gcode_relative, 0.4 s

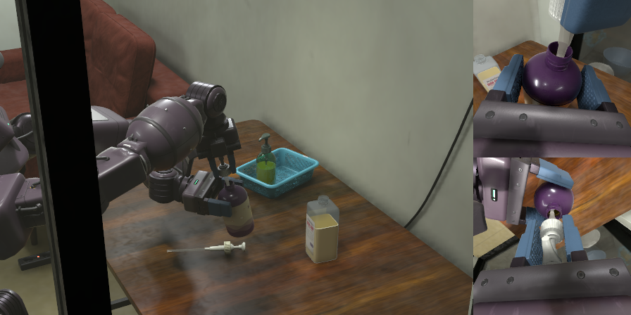R 770 206 325, 14 17 -97, 88 43 21, 28. L 784 220 241, 100 -7 0, -7 -98 -20, 68. Camera 1289 -1254 1115, -28 85 -44, 95 31 -1

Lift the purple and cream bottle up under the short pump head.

T1 G91 G1 X-0.2 Y-0.6 Z-1.8 A0.0 B0.0 C0.0 S0.0
T2 G91 G1 X0.0 Y0.0 Z0.0 A0.0 B0.0 C0.0 S58.4
